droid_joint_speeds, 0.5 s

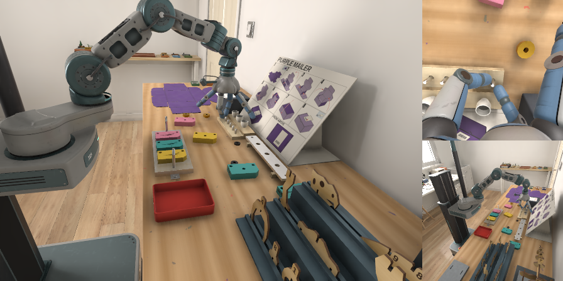R joints -45 29 45 71 0 64 -33, 643 250 836, 0 0 -100, 66 75 0, 12, tips 0 -16 157, 124 0 138, 0 16 157, -124 0 138. Torso joints 519. Base. Camera 357 -639 1186, 23 86 -46, 97 -23 5

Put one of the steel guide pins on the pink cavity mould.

[0.00, 0.00, 0.00, 0.00, 0.00, 0.00, 0.00, 1.00, 0.000, 0.013, -0.005, -0.009, 0.000, 0.009, 0.000, -0.023, -0.011, 0.011, 0.000, 0.009, 0.000, 0.000, 0.000, 0.000]
